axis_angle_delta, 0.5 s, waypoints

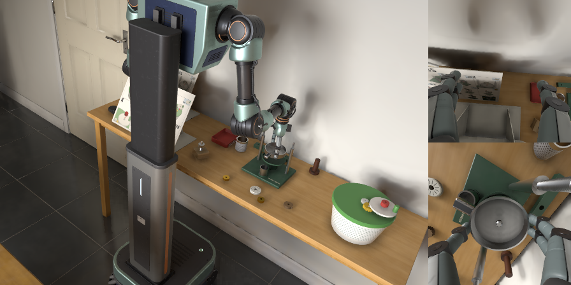R 369 -309 899, 3 1 -100, 85 52 3, 93, tips 0 -57 146, 12 53 147, -12 53 147. L 442 260 1162, 50 2 -87, 5 -100 0, 126, tips 0 75 145, 12 -74 147, -12 -74 147. Base. Camera -1003 -882 1862, 69 46 -55, 61 -79 10

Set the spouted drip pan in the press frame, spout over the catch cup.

right position: 0.1 -0.1 -1.7; rotation: 0.02 0.43 0.90 4.5; gripper: 7.8; thumb: 0.0 1.8 0.0; index: 0.0 -1.5 0.0; middle: 0.0 -1.5 0.0
left position: 0.0 0.0 0.0; rotation: 0.11 0.99 0.12 0.5
base: 0.0 0.0 0.0
